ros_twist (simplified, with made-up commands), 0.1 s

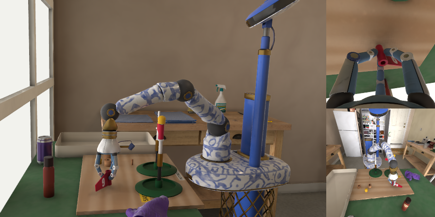R 642 147 60, 4 14 -99, 61 78 13, 16, tips 0 -16 146, 15 8 146, -13 7 146. Base. Camera 905 1341 521, -37 -92 -15, -93 37 4

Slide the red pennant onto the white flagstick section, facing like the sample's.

twist: {linear: {x: 0.002, y: 0.001, z: 0.028}, angular: {x: 0.00, y: 0.00, z: 0.00}}
gripper: {position: 0.000}
thumb: {thumb_x: 0.000, thumb_y: 0.000, thumb_z: 0.000}
index: {index_x: 0.000, index_y: 0.000, index_z: 0.000}
middle: {middle_x: 0.000, middle_y: 0.000, middle_z: 0.000}
cmd_vel: {linear: {x: 0.000, y: 0.000}, angular: {z: 0.00}}
